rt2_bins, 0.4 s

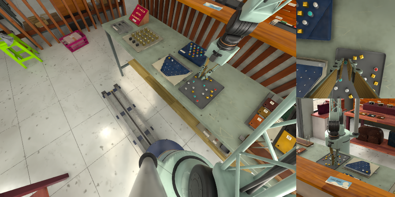R 644 152 889, 0 0 -100, -34 -94 0, 15. Camera 34 243 1457, 38 24 -89, 52 -85 0

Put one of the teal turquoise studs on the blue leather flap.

0 128 128 136 128 128 128 255
